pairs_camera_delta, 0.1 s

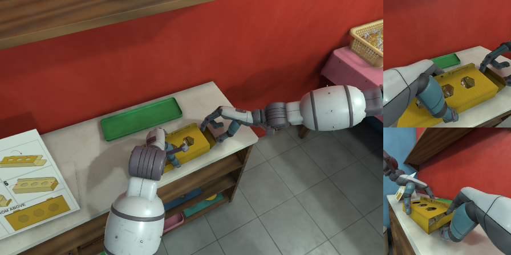R 70 23 902, -68 62 39, -70 -71 -9, 26, tips 21 25 153, 22 90 155, 9 54 93. L -76 84 855, 31 41 86, 43 74 -51, 102, tips 21 0 153, 30 -129 154, 6 -116 155. Base. Camera 782, -1 -59 -81

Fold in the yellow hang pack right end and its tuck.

R: position x=+1 y=-8 z=-7 rotation rx=+2.3 ry=-0.6 rz=-3.3 thumb thumb_x=+1 thumb_y=+0 thumb_z=+0 index index_x=+0 index_y=+0 index_z=+0 middle middle_x=+0 middle_y=+0 middle_z=+0 | L: position x=+0 y=+2 z=+3 rotation rx=+0.0 ry=+0.0 rz=+0.1 grip=-15 thumb thumb_x=+0 thumb_y=-25 thumb_z=+0 index index_x=+0 index_y=+7 index_z=+2 middle middle_x=+1 middle_y=+11 middle_z=+0 | base forward=+0 left=+0 turn_left=+0.0
